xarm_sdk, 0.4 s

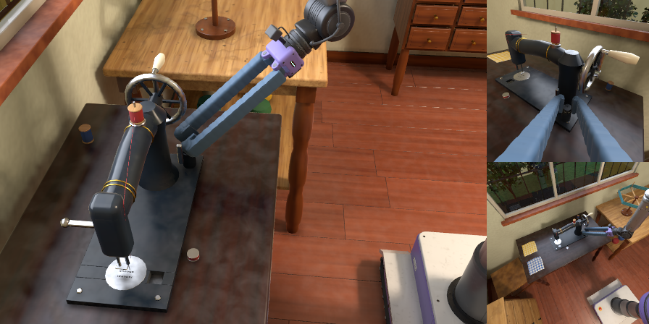R 41 -856 92, 39 -72 -58, -88 -48 0, 22. Camera 881 -644 815, -73 -8 -68, -10 99 0
arm.set_servo_cartesian([41.2, -856.3, 91.6, 179.7, -54.8, -60.9])
arm.set_gripper_position(98)

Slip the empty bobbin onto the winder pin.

arm.set_servo_cartesian([41.1, -856.4, 91.3, 179.6, -54.7, -60.9])
arm.set_gripper_position(165)
